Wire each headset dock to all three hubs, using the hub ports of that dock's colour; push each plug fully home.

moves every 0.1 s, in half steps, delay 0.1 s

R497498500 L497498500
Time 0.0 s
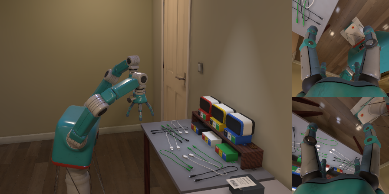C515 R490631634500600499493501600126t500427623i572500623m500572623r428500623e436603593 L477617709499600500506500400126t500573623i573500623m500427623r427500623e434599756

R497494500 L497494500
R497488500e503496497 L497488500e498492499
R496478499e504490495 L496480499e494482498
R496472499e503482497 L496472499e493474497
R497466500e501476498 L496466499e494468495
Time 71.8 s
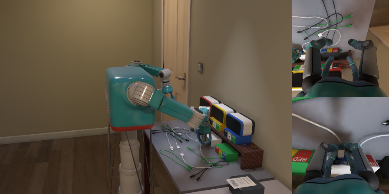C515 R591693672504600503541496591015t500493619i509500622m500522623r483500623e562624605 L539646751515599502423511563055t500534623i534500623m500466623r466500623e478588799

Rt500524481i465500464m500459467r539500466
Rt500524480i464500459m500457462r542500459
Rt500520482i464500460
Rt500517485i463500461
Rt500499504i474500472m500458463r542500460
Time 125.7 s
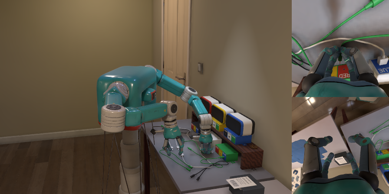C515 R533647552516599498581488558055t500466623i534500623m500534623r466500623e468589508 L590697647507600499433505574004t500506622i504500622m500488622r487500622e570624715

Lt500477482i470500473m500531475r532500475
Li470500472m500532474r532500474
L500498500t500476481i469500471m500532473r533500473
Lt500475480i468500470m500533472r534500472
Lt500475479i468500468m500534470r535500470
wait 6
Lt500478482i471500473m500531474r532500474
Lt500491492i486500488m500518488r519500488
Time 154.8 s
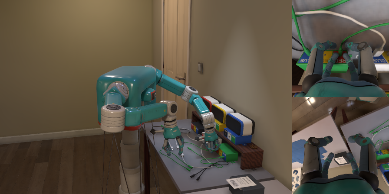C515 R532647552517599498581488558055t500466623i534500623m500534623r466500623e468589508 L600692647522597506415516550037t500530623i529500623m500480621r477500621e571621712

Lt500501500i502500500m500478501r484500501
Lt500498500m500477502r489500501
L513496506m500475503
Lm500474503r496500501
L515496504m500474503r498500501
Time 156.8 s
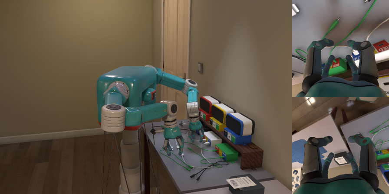C515 R533647552516599498581488558055t500466623i534500623m500534623r466500623e468589508 L576682666515599498464508593049t500531623i531500623m500468623r469500623e573614737

L459498554501558506500
L457498556501556506500
L455498559499556504500
L452500562499556504500
L451502563497552503500
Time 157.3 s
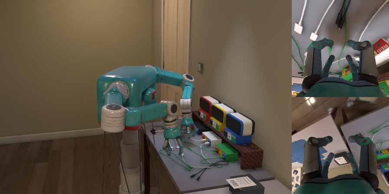C515 R533647552516599498581488558055t500466623i534500623m500534623r466500623e468589508 L564682681508599491516507598048t500531623i531500623m500469623r469500623e569607754

L455508559499544502500
L467520540499530502500
L484526520499518502500
L494516508500508500500
L497504503
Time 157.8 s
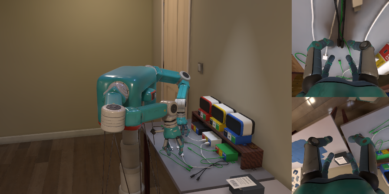C515 R533647552516599498581488558055t500466623i534500623m500534623r466500623e468589508 L557687690505599488541509591048t500531623i531500623m500469623r469500623e564606763

hold
hold
L489506504502500501500t500494500i496500500m500505500r505500500
L479516506502502501500t500489500i489500500m500512500r512500500
L481520505502502501500t500496499i495500499m500505499r505500499
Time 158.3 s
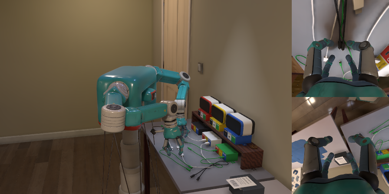C515 R533647552516599498581488558055t500466623i534500623m500534623r466500623e468589508 L554689691504599489541508591039t500525624i527500623m500473623r473500623e564608763

L487518503t500487495i481500493m500519493r519500493
L494516501t500496500i496500500m500505500r504500500
L497514500
L500510500t500499500i499500500m500502500r502500500
L500506500t500486493i481500490m500519489r520500489
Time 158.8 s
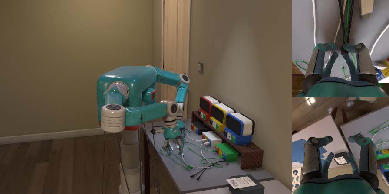C515 R533647552516599498581488558055t500466623i534500623m500534623r466500623e468589508 L553694691504599489541508591020t500517622i517500621m500484622r484500622e563611762

L498506499t500501501i501500501m500499501r499500501
L500508497
L501508493
L502506488r492500503
L497508487t500501500r491500504
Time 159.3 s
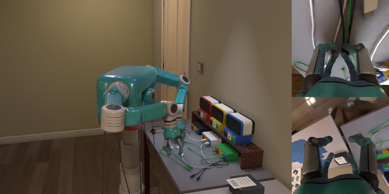C515 R533647552517599498581488558055t500466623i534500623m500534623r466500623e468589508 L553696690504599489542508591023t500519623i519500623m500482623r488500619e563613761

L494508488r489500505
L489508491m500499500r487500506
L485508496r486500506
L489508501502500501500r485500507
L496508505t500501500r484500507
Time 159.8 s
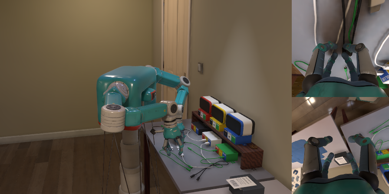C515 R533647552516599498581488558055t500466623i534500623m500534623r466500623e468589508 L551696687505599489542508591025t500519623i519500623m500481623r486500620e564615759

Lr483500507
Lr483500507
Lr482500508
Lr481500508
L499508504t500496500i496500500m500504500r491500506
L502502501t500495500r499500503e505496494
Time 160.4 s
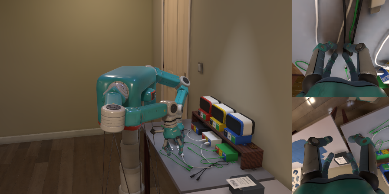C515 R533647552517599498581488558055t500466623i534500623m500534623r466500623e468589508 L551695688505599489542508591024t500519623i519500623m500481623r484500621e564614759

L504496501t500495498i493500497m500508497r503500499
L512496504t500485492i478500488m500523487r520500489
L516496508t500477485i468500477m500532476r531500477
L511502506t500482488i475500482m500525481r526500481
L503508503t500508505i509500505m500492505r492500505
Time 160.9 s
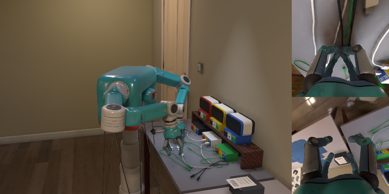C515 R533647552516599498581488558055t500466623i534500623m500534623r466500623e468589508 L554695689504599490541508591000t500506618i505500617m500494618r494500618e565612759

L497508500i509500506m500491505
L497506500i509500505r491500505
Lr491500505
Li502500501r489500506
Lr487500507
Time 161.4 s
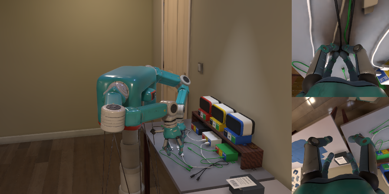C515 R533647552516599498581488558055t500466623i534500623m500534623r466500623e468589508 L554696689504599489542508591016t500515623i515500623m500486623r493500619e564613759

Lr486500508
L497506500r484500508
L493506499r483500509
L487506497r481500509
L485506496r480500509
L490506497r479500509
L495498496r478500508
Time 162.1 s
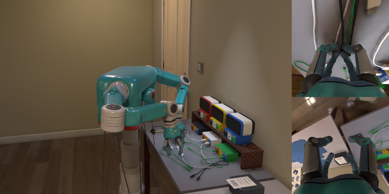C515 R533647552516599498581488558055t500466623i534500623m500534623r466500623e468589508 L552695688504599490541508591016t500515623i515500623m500486623r491500620e564613759

L500490497r478500508
L509492502r482500506
L515494507r493500502
Lr510500497
L503496503r515500495
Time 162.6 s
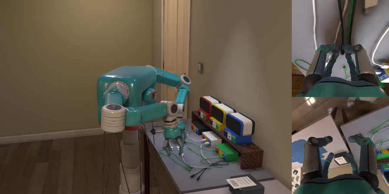C515 R533647552516599498581488558055t500466623i534500623m500534623r466500623e468589508 L554694689504599490541508591016t500515623i515500623m500486623r470500629e565611759

Lr513500495
L500498500
hold
L499508502
L499516502
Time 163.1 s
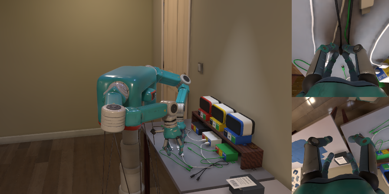C515 R533647552516599498581488558055t500466623i534500623m500534623r466500623e468589508 L554694689504599490541508591016t500515623i515500623m500486623r485500623e564612759

L497514500
L498508499
L500504500
hold
hold
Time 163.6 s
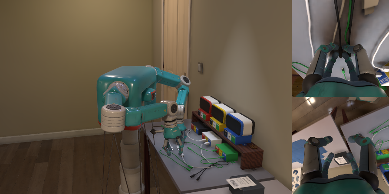C515 R533647552516599498581488558055t500466623i534500623m500534623r466500623e468589508 L554697689504599490541508591016t500515623i515500623m500486623r485500623e564613759

hold
L499504502500498500500t500495500i495500500m500504500
L497508503500496500500
L497508503500496500500t500495500i495500500m500501500
Lt500499500i499500500m500501500
